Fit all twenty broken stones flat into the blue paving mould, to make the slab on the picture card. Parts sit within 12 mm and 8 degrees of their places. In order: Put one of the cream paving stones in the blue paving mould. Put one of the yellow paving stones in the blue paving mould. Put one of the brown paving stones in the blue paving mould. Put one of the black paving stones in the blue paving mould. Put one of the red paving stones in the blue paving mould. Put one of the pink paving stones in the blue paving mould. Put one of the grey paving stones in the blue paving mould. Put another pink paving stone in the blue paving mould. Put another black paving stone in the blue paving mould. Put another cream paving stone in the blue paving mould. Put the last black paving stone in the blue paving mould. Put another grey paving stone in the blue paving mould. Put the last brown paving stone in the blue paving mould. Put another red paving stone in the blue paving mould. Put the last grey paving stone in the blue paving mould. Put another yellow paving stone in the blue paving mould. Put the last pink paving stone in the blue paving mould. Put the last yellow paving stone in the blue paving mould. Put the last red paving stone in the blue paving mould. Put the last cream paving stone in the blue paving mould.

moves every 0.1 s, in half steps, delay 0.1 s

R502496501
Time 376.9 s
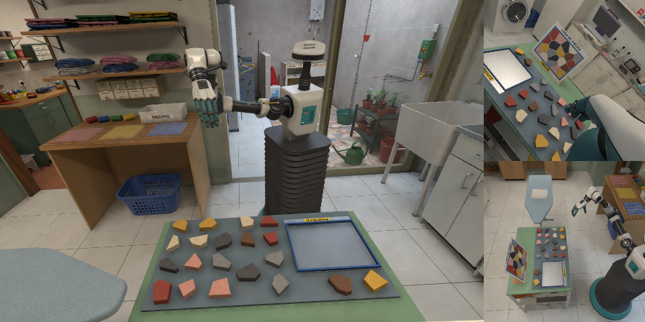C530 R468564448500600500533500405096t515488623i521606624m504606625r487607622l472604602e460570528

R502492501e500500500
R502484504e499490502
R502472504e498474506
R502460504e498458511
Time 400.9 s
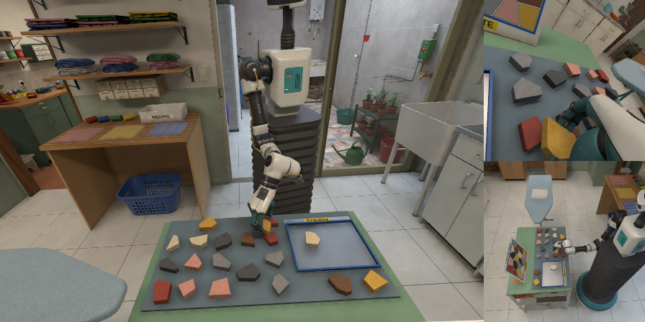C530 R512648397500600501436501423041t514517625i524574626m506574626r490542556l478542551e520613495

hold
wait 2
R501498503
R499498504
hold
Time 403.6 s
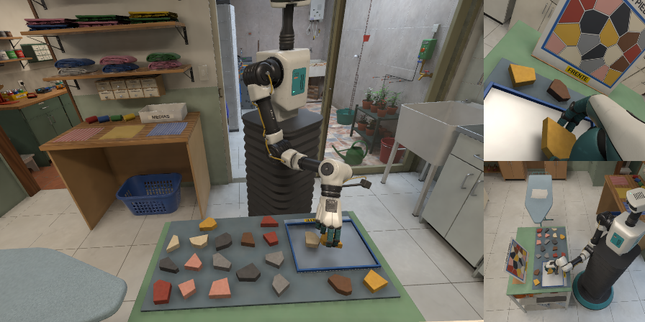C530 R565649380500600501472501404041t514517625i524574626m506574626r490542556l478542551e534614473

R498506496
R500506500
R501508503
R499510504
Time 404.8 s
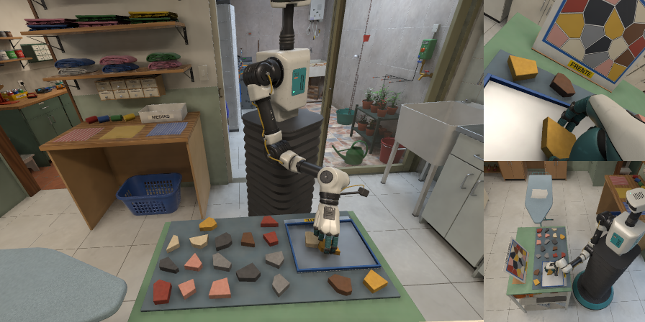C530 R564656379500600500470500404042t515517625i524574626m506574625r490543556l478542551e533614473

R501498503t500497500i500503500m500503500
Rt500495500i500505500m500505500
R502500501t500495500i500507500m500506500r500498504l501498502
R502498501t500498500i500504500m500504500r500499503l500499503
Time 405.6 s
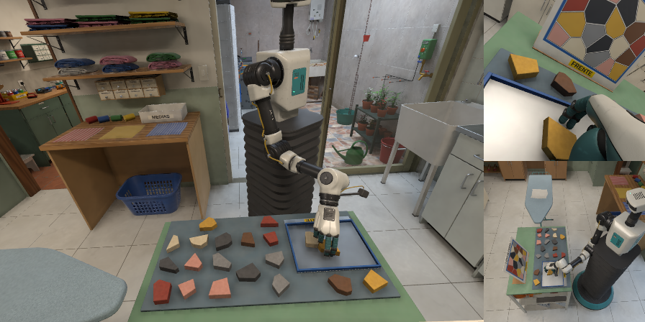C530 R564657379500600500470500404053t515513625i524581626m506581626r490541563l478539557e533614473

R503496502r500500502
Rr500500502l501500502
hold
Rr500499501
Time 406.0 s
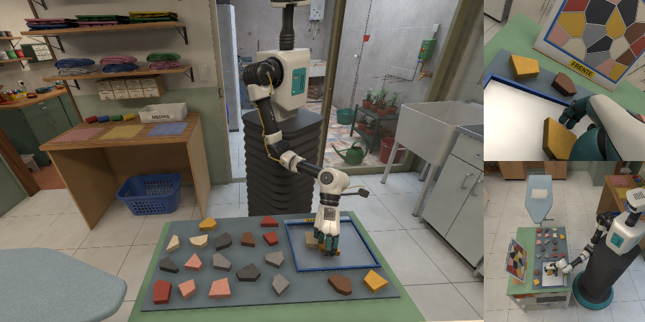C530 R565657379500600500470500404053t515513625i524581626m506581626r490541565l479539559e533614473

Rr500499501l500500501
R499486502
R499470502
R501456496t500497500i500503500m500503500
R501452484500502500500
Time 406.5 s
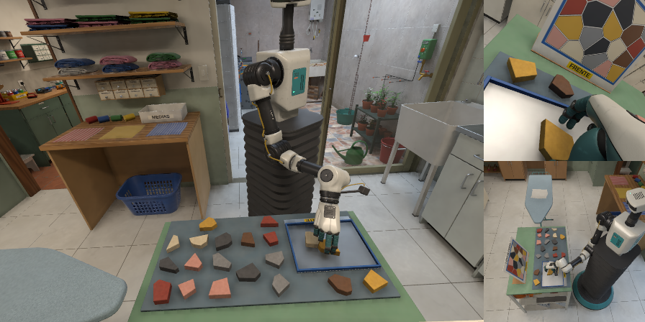C530 R565652379500600500470500404054t515512625i524581626m506581626r490540566l478539560e534614473

R499460461500504500500
R497480438502506501500
R497494420502508501500
R497498405500510500500
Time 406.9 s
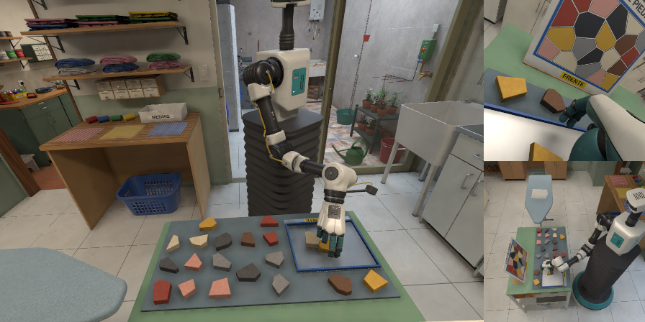C530 R564648367500600500467500406058t515510625i524583626m506584626r490540566l478539560e535610461

R497500405498510499500
R496506418498508499500
R498510441498506499500
R500510464
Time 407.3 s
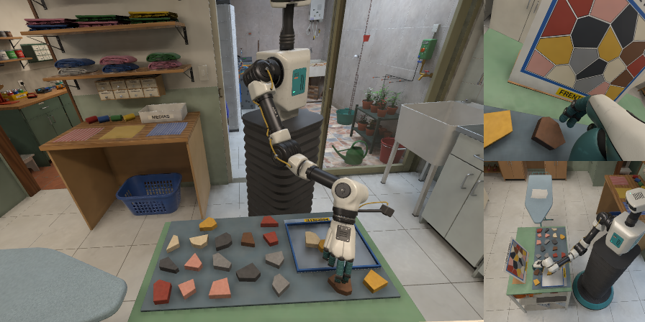C530 R563649349500600501461501408058t515510625i524584626m506584626r490540566l478539560e538601445

R499506483
hold
R502498501500502500500
R501496503
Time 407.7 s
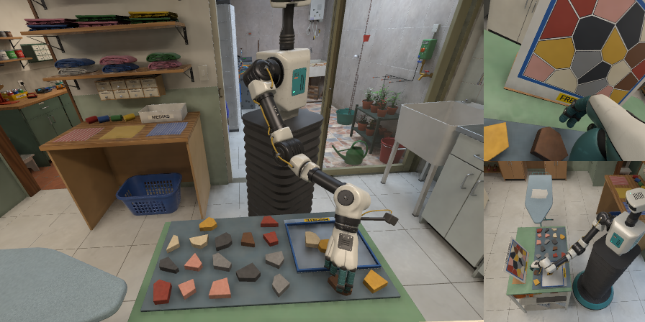C530 R563651347500600500460500408058t515510625i524584626m506584626r490540566l478539560e539599443

hold
R501498503
R502508501
R502518501
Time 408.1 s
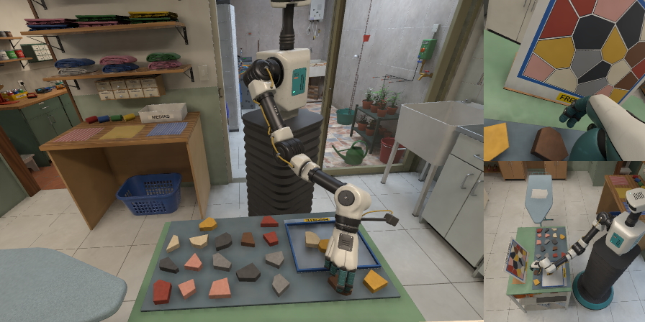C530 R563651347500600500460501408058t515510625i524584626m506584626r490540566l478539560e539599443

R502522504
R501520503
R501514503
R501510503t500506500i500495500m500494500
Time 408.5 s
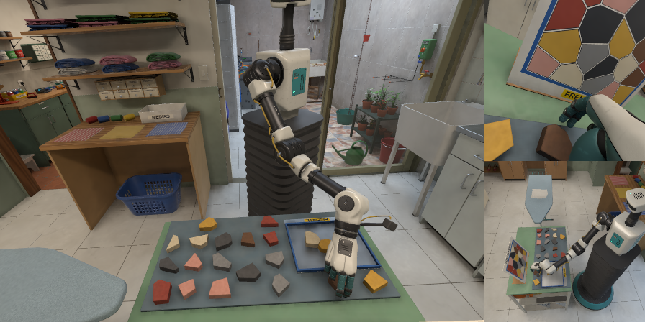C530 R563656347500600501460501408058t515510625i524584626m506584626r490540566l478539560e540599442

R501506503t500512500i500489500m500488500
Ri500489500m500488500
R499498502t500510500m500494500
Rt500501499i500498499m500498499
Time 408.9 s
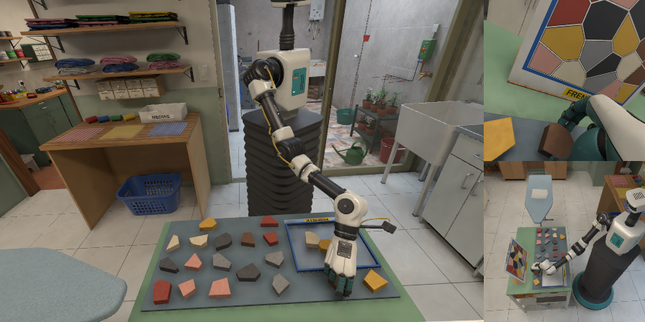C530 R563658346500600500460501408042t515518625i524575626m506574626r490540566l478539560e540598442

Rt501507498i499497499m500497498r500500499l501500499
Rt501512498i499494499m500494498r500500497l501500497
R501496503t501514497i499493499
R501486503t501514498m500493499r500500497
R501468503r500500497l501500498
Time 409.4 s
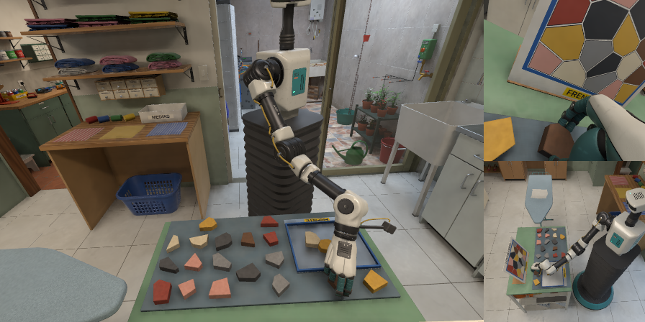C530 R563658346500600500460501408041t515518624i524574626m507574625r490540563l479539557e540598442

R499452504497494501500l501500498
R496444509497488501500m499493498r500500497l500500498
R494454517500476500500r500500497l500500498
R491472525500460500500
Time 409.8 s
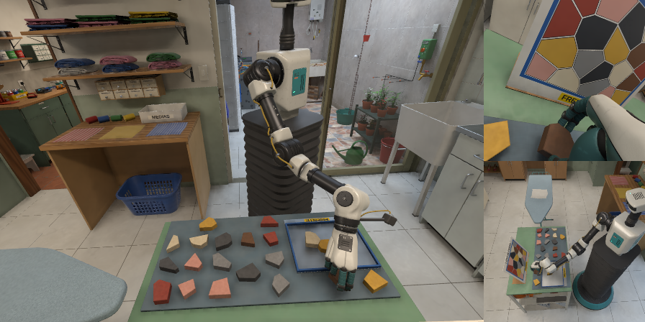C530 R563649347500600499465499406041t515518624i523574626m506574626r490540560l479539555e536602445

R485490533500448500500i500493499r500501497l500501498
R482494536500440500500
R482496538500436500500
R482496538500434500500t500514498r500501499l500501499
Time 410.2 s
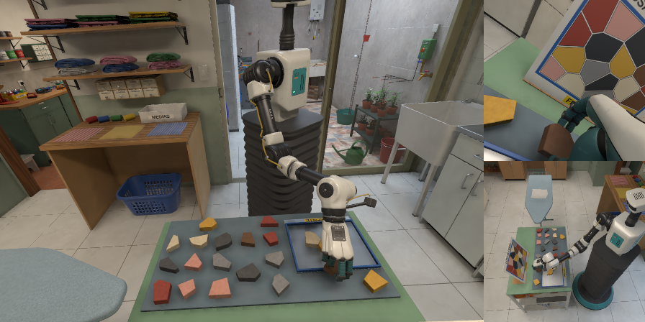C530 R560647354500600500503500400040t515518624i524574626m506574626r490541557l479540552e524608452

R483496541500434500500
R484494540500434500500
R482496538500434500500r499501499l500501499
R482496538500436500500
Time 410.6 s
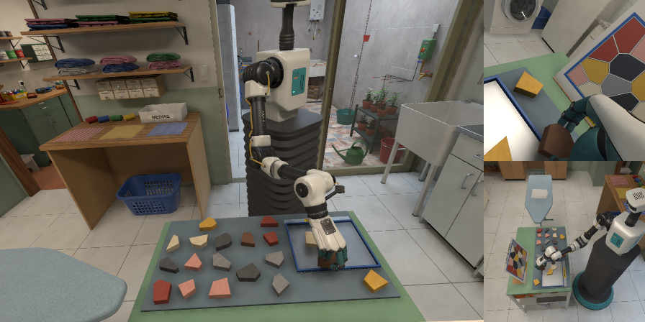C530 R556647362500600499548500412040t515518625i524574626m506574626r490541557l478541552e508610454

R482496538501434498500
R482496538501434498500
R484496535501438498500
R486498532503446499500
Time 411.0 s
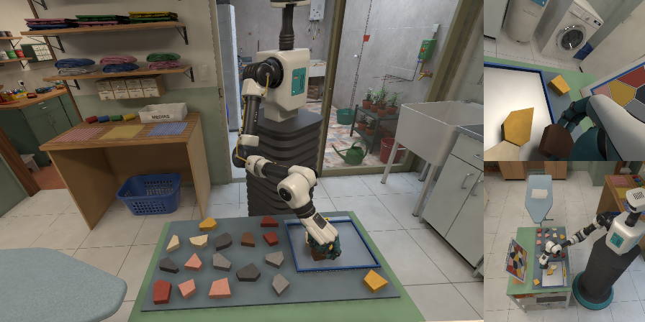C530 R552647369500600499582499443040t515518625i524574626m506574626r489542556l478542551e494606452

R489502524502460501500
R492506516500474500500
R496506509501486498500
hold
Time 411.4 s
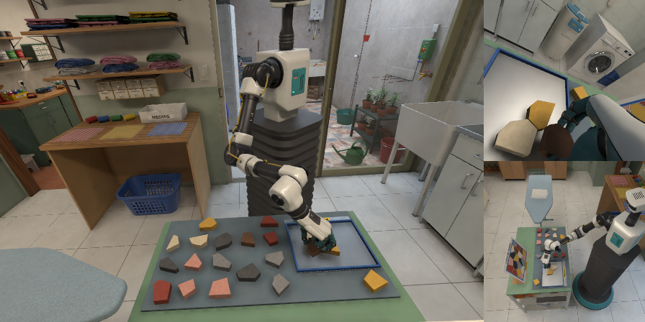C530 R550648373500600499594499467040t515518625i524574626m506574626r489542556l478542551e490604450

hold
hold
R502504501502500501500
R500510500
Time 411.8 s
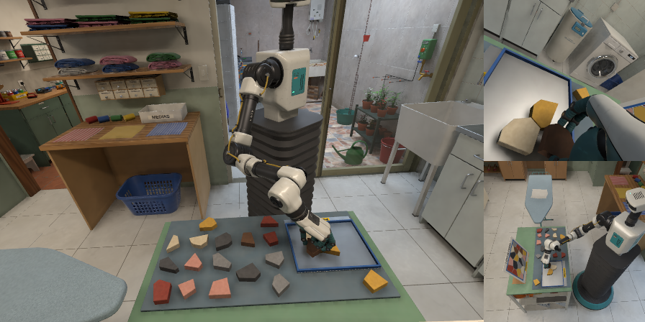C530 R550649373501600500595499468040t515518625i524574626m506574626r489542556l478542551e490604450

R502514501
R502512504499498502500
R504510505
R502508504499500497500
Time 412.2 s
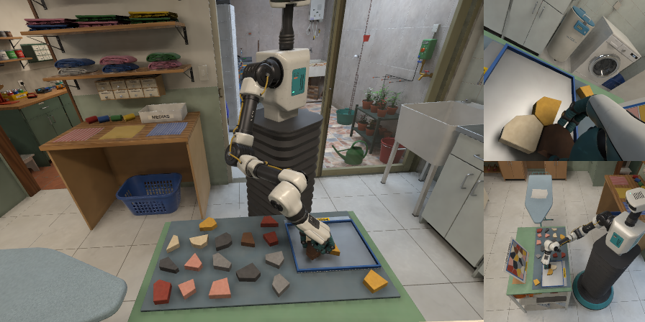C530 R550653374500600500595500469040t515518625i524574626m506574626r489542556l478542551e492605450

R498508503495500485500
R491506506491500473500
R488504507488500471500
R492502505490502475500t501511498i499495499m500495498r500501500
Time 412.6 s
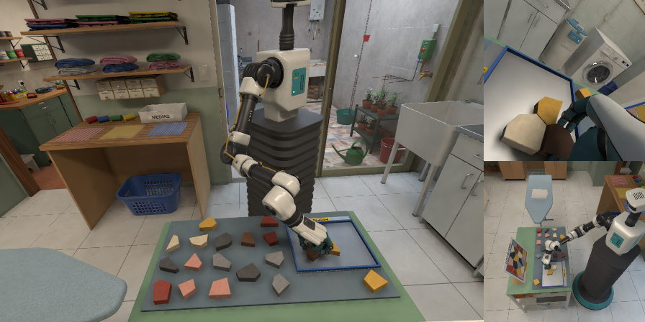C530 R550655374515599495594485469040t515518625i524574626m506574626r489542556l478542551e484603453

R498502503t500504500i500498500m500498500
R501502503499500494500t500499500i500501500m500501500r500499500
Rt500497500i500503500m500503500r500499500
R502498501t500495500i500505500m500505500
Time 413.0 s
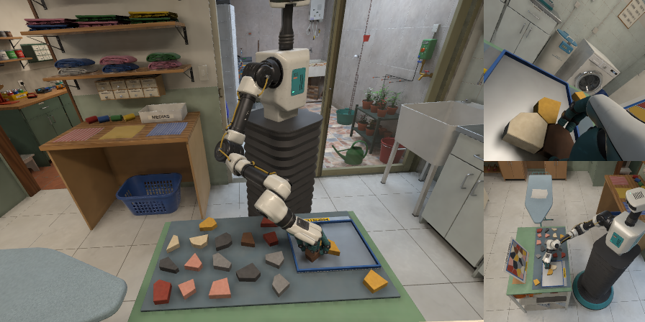C530 R550655374521597493592478469044t515516625i524575626m506575626r490542556l478542551e481602453

Ri500506500m500506500r500499504l501498503
Rt500498500i500504500m500504500l500499503
Rr500499507l501498505
Rl500499503
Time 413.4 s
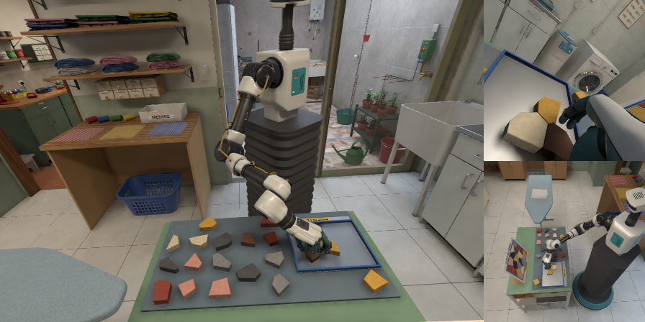C530 R550656374521597493592478469053t514513625i524581626m506581626r490540560l478540554e481602453

Ri500499500r500500504l500500502
R502488501501500506500l500500502
R502470501502500511500r500500502
R497456498505502515500t501494500i500506500m500506500r500500502
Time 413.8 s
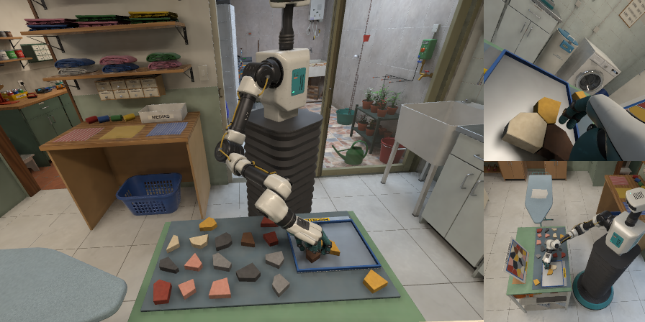C530 R549653374518598494593481469052t514513625i524580626m506581626r490540565l478540557e481602453

R483456494505506515500l501500502
R457470486505510515500t500495500
R426486478506516513500
R403494470506522513500l500499501
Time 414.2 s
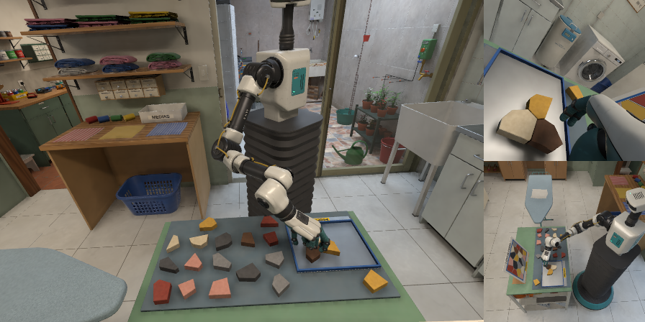C530 R541647371507600497592492462064t515507625i524586626m506587626r490540566l479540559e475597450

R385496463507526514500
R379498462505528510500
R378498461502530504500
R384502465502528501500
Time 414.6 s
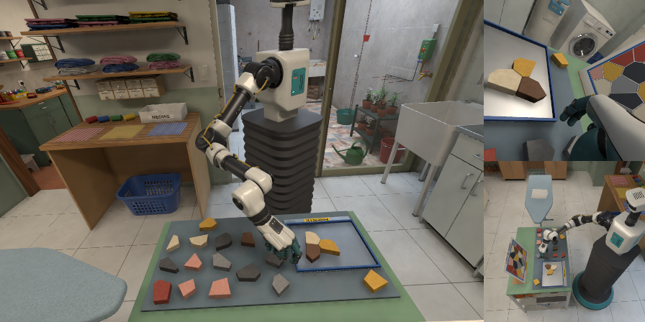C530 R515648363500600500583500444064t515507625i524586626m506587626r490540566l478539560e462584447

R398506469500524500500
R424512477499518502500
R452512486499512502500
R477508495
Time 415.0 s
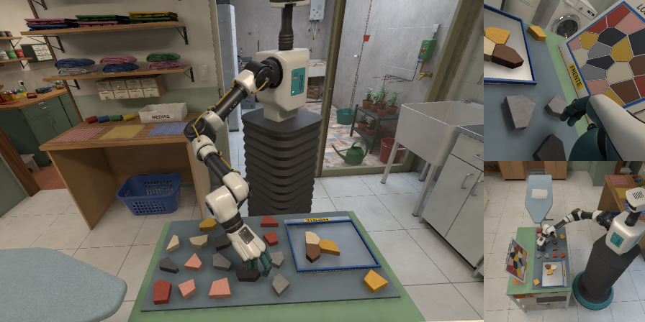C530 R499650358500600500574500433064t515507625i524586626m506587626r490540566l478539560e457577446

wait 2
R502496501
hold
R502498501
R502510504500502500500
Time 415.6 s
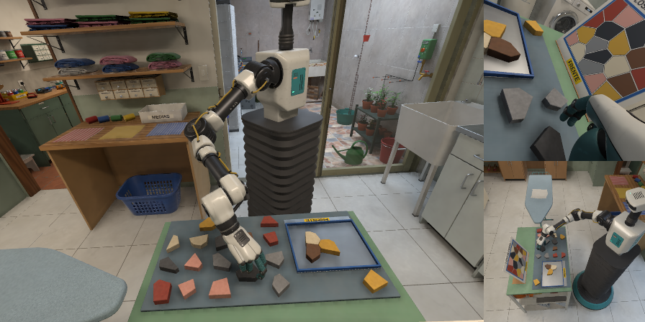C530 R497651358500600500574500433064t515507625i524586626m506587626r490540566l478539560e457577446

R502520504
R502524504500502500500
R503520502
R503516502
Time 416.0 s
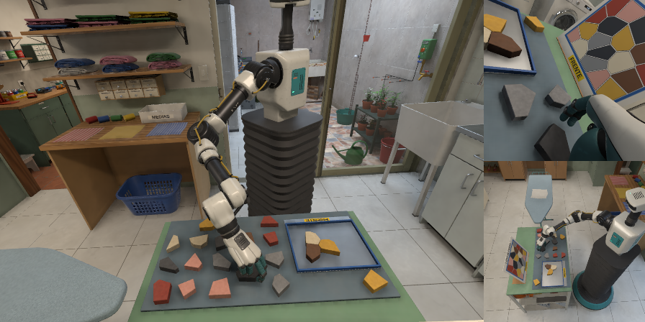C530 R497656358500600500573500432064t515507625i524586626m506587626r490540566l478539560e459581447

R503510502t500505500i500495500m500494500
R502506501t500511500i500489500m500488500
R501504503i500489500m500488500
Rt500510500i500490500
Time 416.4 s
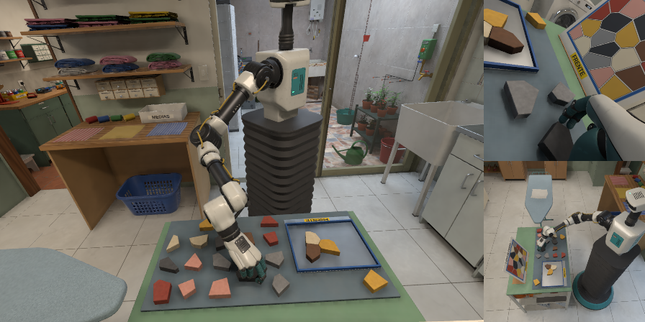C530 R498658358500600500573500432048t515515625i524577626m506577626r490540566l478539560e461583447

Rt500500499i500499499m500499499
R501498503t501505499i499497499m500497499r500500499l501500499
Rt501510498i499495499m500495498r500500497l501500497
Rt501512498i499494499m500494498
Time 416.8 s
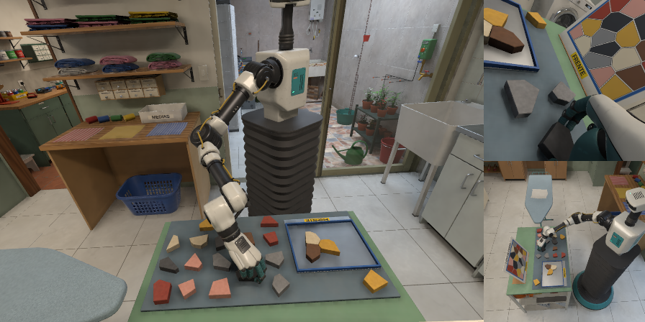C530 R498658358500600500573500432046t515515624i524576625m506577625r490540565l479539559e461583447

R502486501t501513498i499493499m500492498r500500497l501500497
R502468501i499492499r500500497l501501497
R511452502500504500500m500493499
R526444505500508500500r500500497l500500498
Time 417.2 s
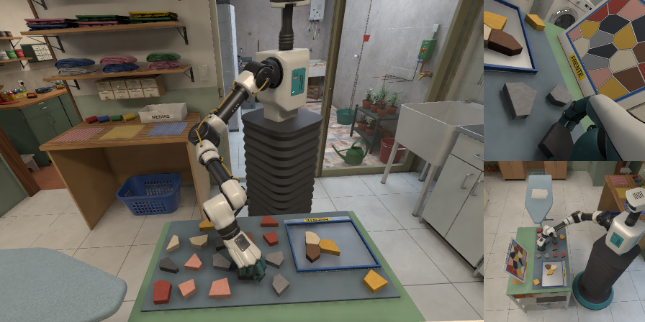C530 R498653358500600500573500431045t515515624i523575625m506576625r490540561l479540555e458579447

R552454508500516500500r500501497l500500498
R581474512500526500500
R609490516500536500500t500513498i500494499r500501497l500501498
R624494514499542502500
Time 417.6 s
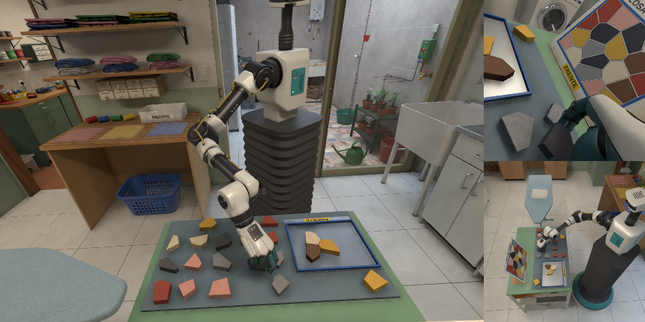C530 R512648360500600500560500420045t515515624i524575625m506576625r490541558l479540553e462587450

R634494514499544502500
R636496515500544500500r500501499l500501499
R635498516500546500500
R634498518499546502500
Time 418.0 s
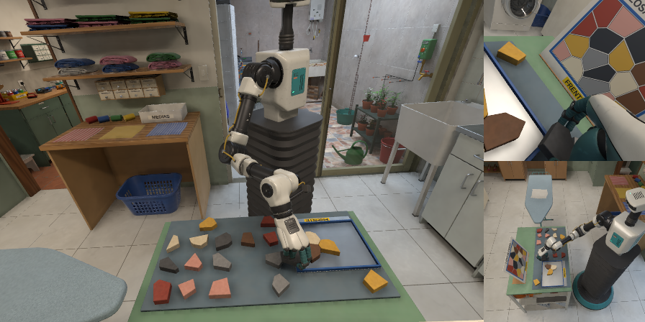C530 R539647363501600500531500405045t514515624i524575625m507576625r490542557l478541551e494609456

R627498518499542502500r499501499
R612498515499536502500
R585500512499526502500
R555504507499518502500
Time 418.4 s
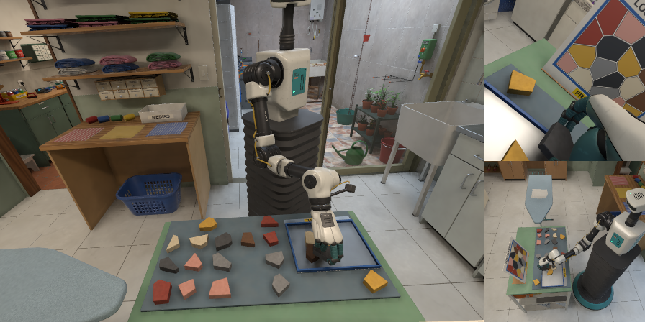C530 R562648365500600499506499400045t514515624i524575625m507576625r490542556l478541551e525612461

R526506505
R509502504
R502498504500500500500
Rt502513498
